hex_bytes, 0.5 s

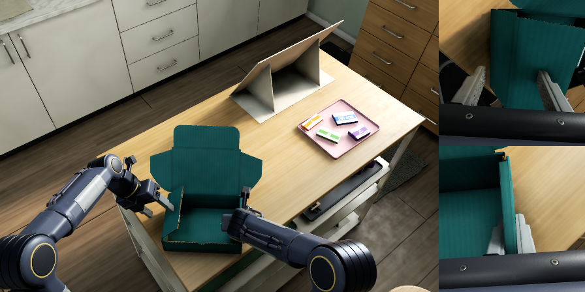R 60 1043 553, 3 86 50, 100 0 -5, 9. L -177 962 548, 50 87 -2, 87 -50 -4, 66. Base. Camera 1928, 0 77 63, 100 0 0

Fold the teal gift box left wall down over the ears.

800805800800800800FFF85485BA20A099C98CE7B7800800800
